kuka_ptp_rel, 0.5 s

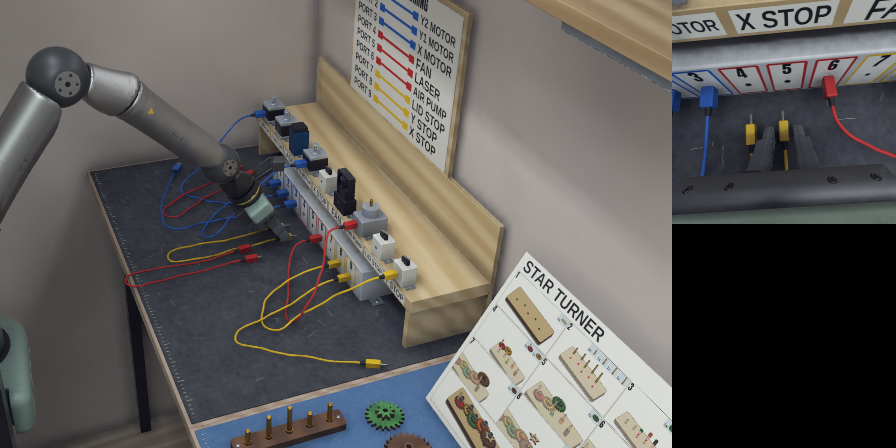R joints 65 35 -11 101 -6 11 19, 203 -629 24, 5 -57 -82, -100 -8 0, 22. Torso joints 434. Camera -1267 -195 1025, 79 -30 -54, -33 -94 4

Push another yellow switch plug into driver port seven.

PTP_REL {A1 -0.13, A2 0.37, A3 -0.13, A4 0.23, A5 0.04, A6 -0.58, A7 0.10}
